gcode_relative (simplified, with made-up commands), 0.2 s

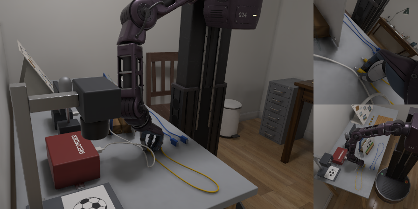R 155 -417 13, -9 -2 -100, -22 98 0, 8, tips 13 25 105, 18 46 106, 4 47 106, -11 47 102, -23 46 92. Base. Camera 819 -773 445, -81 47 -35, 48 87 4

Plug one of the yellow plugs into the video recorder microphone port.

G91 G1 X0.0 Y0.0 Z0.0 A0.0 B0.0 C0.0 S0.0
M100 (thumb) 1.9 15.0 -6.3
M100 (index) -1.1 -7.9 -3.3
M100 (middle) 0.0 -4.5 -1.0
M100 (ring) 0.0 -1.2 0.0
